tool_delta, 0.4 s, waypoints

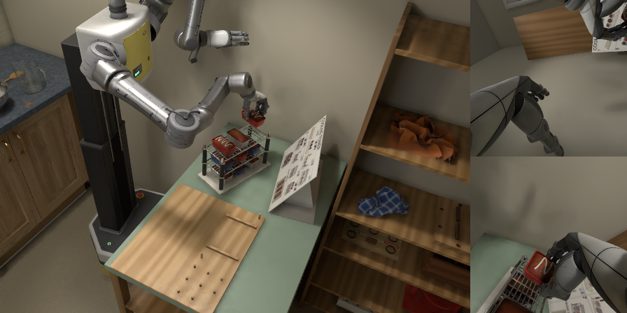R 139 963 1378, -1 100 0, 74 1 68, 49, tips 13 18 134, 25 83 135, 7 83 135, -11 84 131. L 43 730 1575, 53 37 76, -84 35 42, 104, tips 9 10 133, 25 -112 135, 6 -113 135, -11 -113 131. Camera 1245, 4 66 75, 100 -7 0

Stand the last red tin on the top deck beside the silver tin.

R499500516499499500485t500515498i499492499m500496499r500498500 L500500498500500500500
